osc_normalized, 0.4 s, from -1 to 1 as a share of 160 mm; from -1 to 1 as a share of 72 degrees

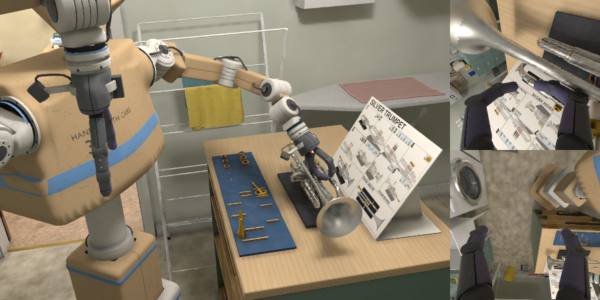R 298 -258 480, 0 0 -100, -57 82 0, 126, tips 0 -74 146, 0 74 147. L 514 375 142, 66 -22 -72, -51 57 -64, 24, tips 0 22 132, 0 -19 131. Base. Camera 728 -716 784, -40 80 -44, 91 42 -6

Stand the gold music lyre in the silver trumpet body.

[-0.011, -0.005, 0.001, 0.000, 0.000, 0.000, -1.00, 0.000, 0.000, 0.000, 0.000, 0.000, 0.000, -0.397, 0.114, 0.123, -0.117, 0.179, 0.217, 1.00, 0.000, -0.048, -0.015, 0.000, 0.054, -0.026, 0.000, 0.000, 0.000]
